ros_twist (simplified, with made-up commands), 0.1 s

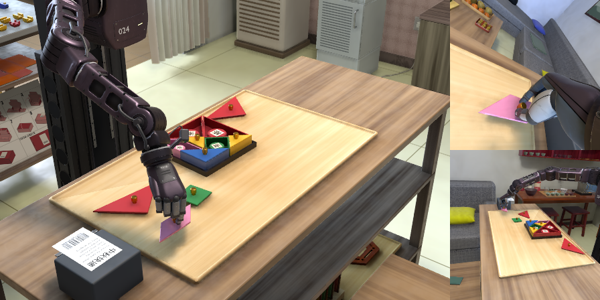R 644 -410 66, 0 0 -100, 91 -42 0, 2, tips 13 28 104, 14 49 106, 5 36 57, -8 34 51, -17 33 46. Base. Camera 1377 -1167 838, -54 68 -51, 79 62 -1

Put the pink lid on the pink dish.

twist: {linear: {x: -0.121, y: 0.140, z: 0.058}, angular: {x: -0.02, y: 0.01, z: 0.85}}
gripper: {position: 0.000}
thumb: {thumb_x: 0.000, thumb_y: 0.000, thumb_z: 0.000}
index: {index_x: 0.000, index_y: 0.000, index_z: 0.000}
middle: {middle_x: 0.000, middle_y: 0.000, middle_z: -0.016}
ring: {ring_x: 0.001, ring_y: -0.001, ring_z: -0.011}
little: {little_x: -0.005, little_y: 0.000, little_z: -0.020}
cmd_vel: {linear: {x: 0.000, y: 0.000}, angular: {z: 0.00}}
